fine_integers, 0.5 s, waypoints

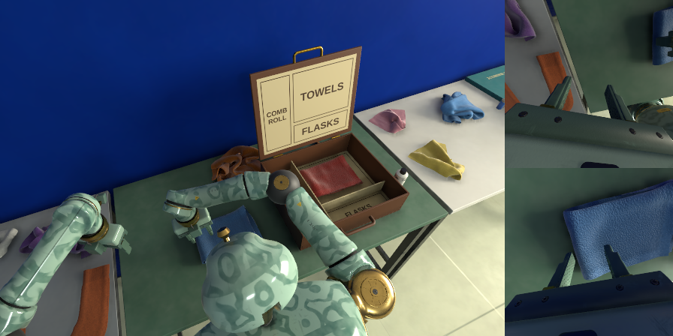R 523 68 60, 0 -12 -99, 0 -99 12, 52. L 503 297 193, 9 0 -100, -49 -87 -4, 59. Base. Camera 17 48 924, 62 -22 -75, -38 -93 -5
52322,6834,5954,30176,-33,-12,5222,50298,29717,19271,-30145,7948,-1442,5899,0,0,0

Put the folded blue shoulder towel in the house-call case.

52046,7235,2425,30207,0,21,5222,50307,29701,19281,-30131,7918,-1428,5899,10,18,-1
